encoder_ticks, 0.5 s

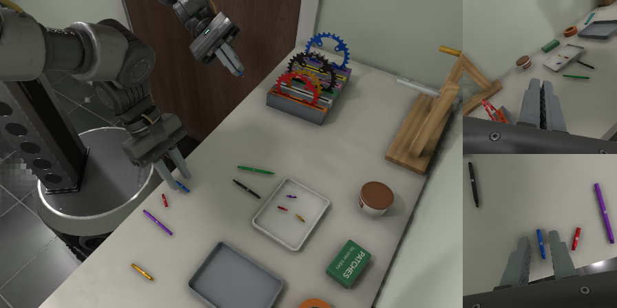R joints 86 64 -123 116 -60 -47 5, 437 -502 31, 35 -36 -86, -71 -70 0, 24. L joints 39 -14 -54 62 -16 -11 165, 571 -300 138, 42 -89 -17, -74 -22 -64, 3. Torso joints 761. Camera 527 -906 594, 3 63 -78, 100 -8 -3
3022,2776,652,3372,1369,1508,2104,24,2494,1884,1431,2751,1864,1928,3921,3,761

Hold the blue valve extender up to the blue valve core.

3005,2772,653,3349,1400,1509,2076,14,2494,1884,1431,2752,1863,1926,3921,0,761
